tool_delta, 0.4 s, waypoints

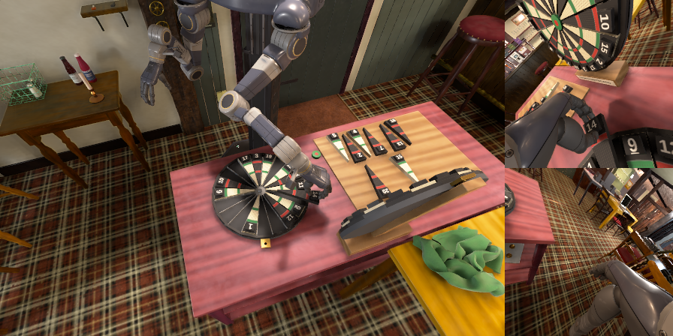R -422 703 897, 0 100 0, -50 0 -87, 96, tips 15 -12 123, 21 106 124, 4 106 125, -13 107 122, -28 104 102. L 207 808 451, 4 100 -1, -97 5 23, 21, tips 15 -30 124, 24 -65 125, 7 -66 125, -10 -42 56, -22 -42 51. Base. Camera 887, -2 82 58, 100 3 0

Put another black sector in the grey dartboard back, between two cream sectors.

R500500500 L500499502500500500485t502478493i498511497m499510496r500500500l500500500 B500500500
